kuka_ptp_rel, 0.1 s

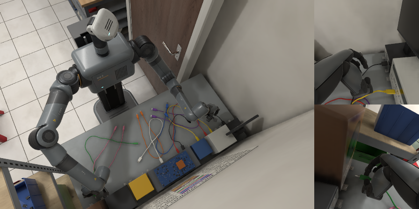R joints 93 63 -125 80 -102 68 -30, 576 -406 41, 25 -3 -97, -25 -97 -4, 0, tips 17 34 108, 25 55 111, 6 46 63, -14 43 56. L joints 21 24 -4 95 -13 -110 115, 578 431 120, 38 5 -92, 33 -94 9, 13, tips 17 -26 108, 26 -67 109, 6 -44 74, -13 -40 67. Torso joints 696. Base. Camera 674 -149 1342, -26 25 -93, 53 84 7

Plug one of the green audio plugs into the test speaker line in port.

R: PTP_REL {A1 -0.60, A2 -0.66, A3 0.25, A4 -1.33, A5 0.28, A6 -0.26, A7 -0.56}
R: GRIP(0.6)
L: PTP_REL {A1 0.03, A2 0.00, A3 -0.02, A4 -0.06, A5 0.00, A6 0.01, A7 0.01}
L: GRIP(13.0)
